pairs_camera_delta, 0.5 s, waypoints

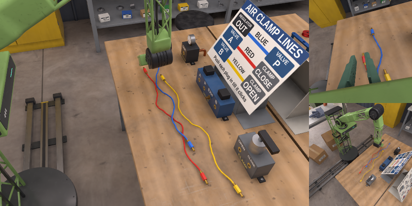R -43 -209 1288, -26 -9 96, 94 -24 23, 24. Base. Camera 886, 0 -68 -73

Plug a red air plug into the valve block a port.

position x=-5 y=+42 z=+70
